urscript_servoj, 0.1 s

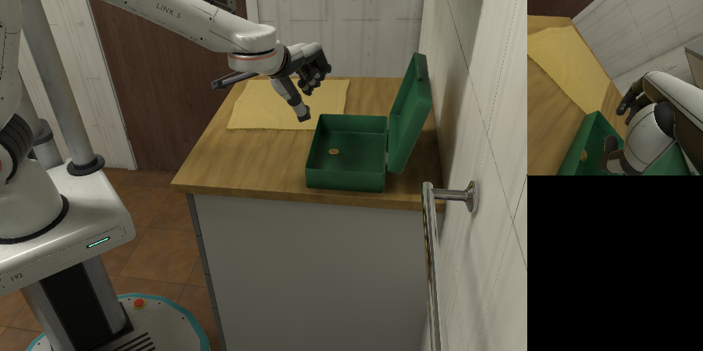R joints -62 18 105 -94 -52 62, 206 639 130, 9 44 -89, -73 63 24, 27, tips 23 33 154, 23 100 156, 9 62 105, -14 57 94, -31 57 83. Torso joints 514. Camera 995 73 620, -72 39 -57, 53 85 -9
servoj([-1.0907, 0.3067, 1.8386, -1.6438, -0.9078, 1.0860])
rq_move(205)
set_thumb([0.023, 0.033, 0.154])
set_index([0.023, 0.100, 0.156])
set_middle([0.009, 0.062, 0.105])
set_ring([-0.014, 0.057, 0.094])
set_little([-0.031, 0.057, 0.083])
set_torso([0.514])

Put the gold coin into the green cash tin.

servoj([-1.0862, 0.2012, 2.0153, -1.3889, -0.9033, 0.7721])
set_middle([0.009, 0.062, 0.106])
set_little([-0.030, 0.056, 0.084])
